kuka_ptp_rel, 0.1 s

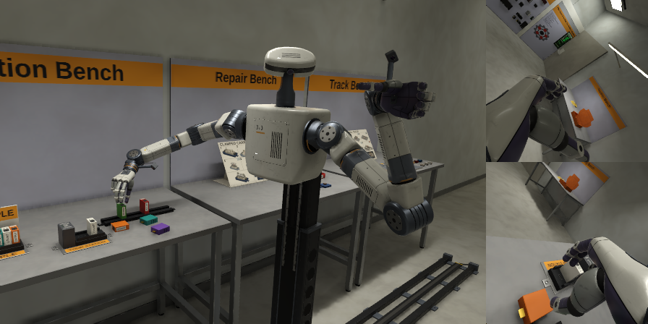R joints -46 70 29 79 -37 52 86, 404 -566 133, 30 18 -94, 74 57 35, 62, tips 15 8 124, 24 86 126, 6 85 125, -10 40 66, -21 39 59. L joints 26 56 38 133 25 -88 114, 431 527 655, 100 -5 8, -5 -100 1, 96, tips 15 12 123, 21 -106 124, 4 -106 125, -13 -107 122, -28 -104 102. Torso joints 830. Camera 1144 797 654, -72 -66 -22, -68 73 4

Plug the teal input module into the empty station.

R: PTP_REL {A1 -1.67, A2 -2.68, A3 2.77, A4 1.36, A5 -1.76, A6 1.78, A7 -4.01}
R: GRIP(62.2)
L: PTP_REL {A1 0.02, A2 0.02, A3 0.04, A4 0.06, A5 0.04, A6 -0.07, A7 0.01}
